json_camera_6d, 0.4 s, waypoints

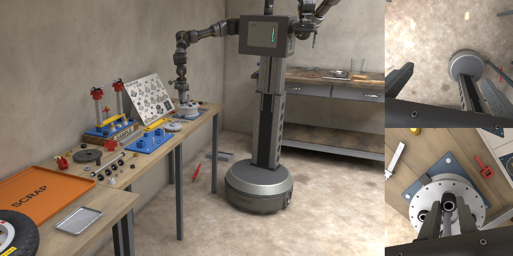R -74 -197 2426, 0 94 35, -63 -27 73, 25. L 612 -461 1926, 0 94 35, -83 -19 52, 110. Base. Camera 785, 0 -94 -35
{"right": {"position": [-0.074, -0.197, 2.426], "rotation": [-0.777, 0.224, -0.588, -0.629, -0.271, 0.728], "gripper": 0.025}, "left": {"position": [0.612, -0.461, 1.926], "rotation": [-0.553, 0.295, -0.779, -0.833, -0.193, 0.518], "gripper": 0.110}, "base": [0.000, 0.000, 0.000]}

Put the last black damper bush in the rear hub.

{"right": {"position": [-0.074, -0.190, 2.430], "rotation": [-0.778, 0.223, -0.588, -0.629, -0.265, 0.731], "gripper": 0.000}, "left": {"position": [0.612, -0.462, 1.927], "rotation": [-0.553, 0.294, -0.780, -0.833, -0.192, 0.518], "gripper": 0.110}, "base": [0.000, 0.000, 0.000]}
